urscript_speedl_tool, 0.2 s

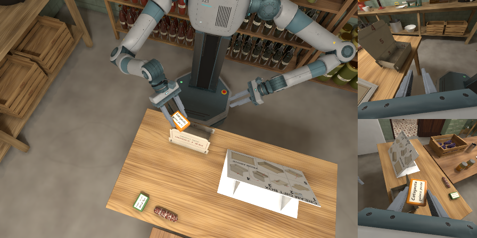R 17 972 449, 42 77 -48, -75 -1 -66, 59. L 318 1160 647, -76 64 -7, -9 0 100, 30. Base. Camera 1305, 2 91 42, 100 -2 0

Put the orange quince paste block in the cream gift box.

speedl(in_tool([-0.035, -0.217, 0.080, 0.39, 0.01, -0.45]), a=5) # right
rq_move(154) # right
speedl(in_tool([0.000, 0.000, 0.000, 0.00, 0.00, 0.00]), a=5) # left
rq_move(196) # left
set_base([0.000, 0.000, 0.00])
